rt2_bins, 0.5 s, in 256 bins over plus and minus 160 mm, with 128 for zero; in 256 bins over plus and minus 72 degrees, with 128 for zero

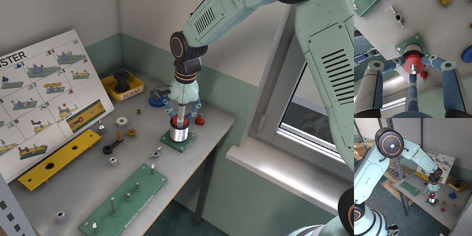R 495 -35 96, 1 0 -100, 72 -69 1, 38, tips 0 -26 145, 24 15 145, -23 13 146. Base. Camera 24 407 660, 56 -51 -66, -62 -78 7

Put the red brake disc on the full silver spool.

0 128 128 127 128 128 128 178 128 103 139 158 145 146 99 145 147 128 128 128
